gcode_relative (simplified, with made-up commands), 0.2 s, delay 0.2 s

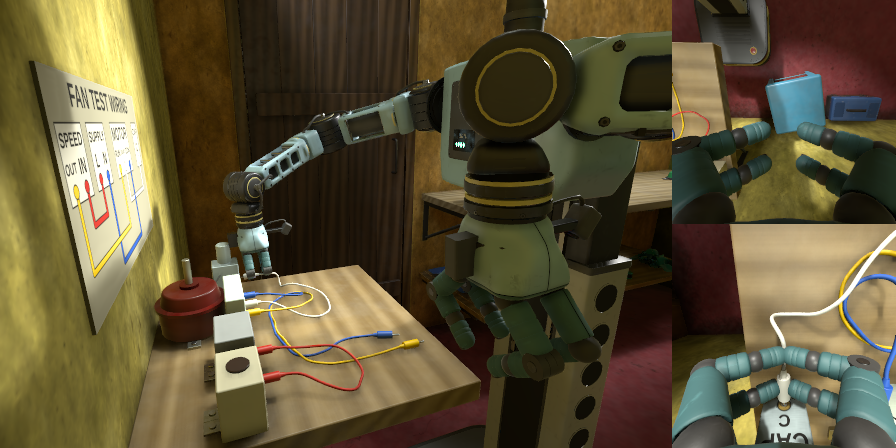R 492 -274 21, -7 0 -100, 1 100 0, 0, tips 19 -5 108, 19 6 108, -19 10 108, -19 -11 108. L 360 327 173, -7 0 -100, 0 100 0, 22, tips 19 19 109, 19 -19 109, -19 -19 109, -19 20 109. Base. Camera 575 539 376, -31 -91 -27, -94 33 -2

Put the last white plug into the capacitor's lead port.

T1 G91 G1 X2.6 Y0.0 Z0.3
T2 G91 G1 X0.0 Y0.0 Z0.0 A0.0 B0.0 C0.0 S22.1
